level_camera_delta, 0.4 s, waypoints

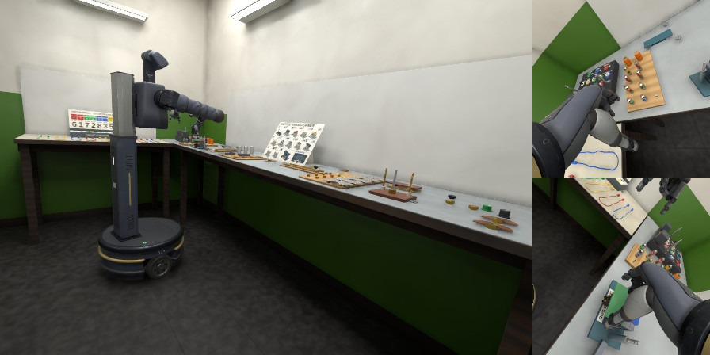R -588 108 2066, -1 100 1, -71 -1 70, 61, tips 15 -7 125, 15 96 127, 6 43 74, -10 40 66, -21 39 60. L -813 -2 2219, 0 100 0, -52 0 -85, 62, tips 15 5 125, 15 -99 126, 6 -44 74, -10 -40 66, -21 -39 60. Base. Camera 1025, 2 19 98, 100 -8 0

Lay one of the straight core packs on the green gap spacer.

R499526499500499500501t500500500i500505499m500501500r500500500l500500500 L500500500500500500499t500500500i500500500m500500500r500500500l500500500 B500500500
